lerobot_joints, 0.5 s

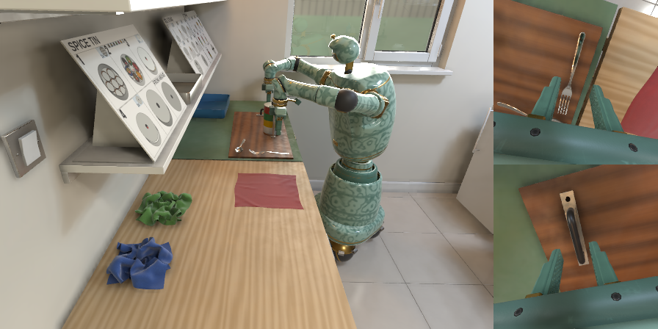R joints 135 72 -110 118 -116 111 -160, 473 -349 98, 0 1 -100, 20 98 1, 36. L joints 129 39 -101 95 141 -110 79, 571 196 134, 0 -1 -100, 18 98 -1, 40. Torso joints 153. Base. Camera 984 1498 676, -18 -86 -47, -98 19 2
{"right_j1.pos": 135.4, "right_j2.pos": 72.2, "right_j3.pos": -110.0, "right_j4.pos": 117.6, "right_j5.pos": -116.1, "right_j6.pos": 111.0, "right_j7.pos": -160.1, "right_grip.pos": 33, "left_j1.pos": 128.5, "left_j2.pos": 39.0, "left_j3.pos": -101.3, "left_j4.pos": 94.7, "left_j5.pos": 141.3, "left_j6.pos": -109.5, "left_j7.pos": 79.4, "left_grip.pos": 37, "t1.pos": 152.9, "forward.pos": 0.0, "left.pos": 0.0, "turn_left.pos": 0.0}

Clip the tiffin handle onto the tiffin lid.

{"right_j1.pos": 131.5, "right_j2.pos": 72.7, "right_j3.pos": -110.5, "right_j4.pos": 118.5, "right_j5.pos": -117.1, "right_j6.pos": 106.2, "right_j7.pos": -157.4, "right_grip.pos": 28, "left_j1.pos": 128.5, "left_j2.pos": 38.9, "left_j3.pos": -101.3, "left_j4.pos": 94.6, "left_j5.pos": 141.3, "left_j6.pos": -109.5, "left_j7.pos": 79.4, "left_grip.pos": 37, "t1.pos": 152.8, "forward.pos": 0.0, "left.pos": 0.0, "turn_left.pos": 0.0}
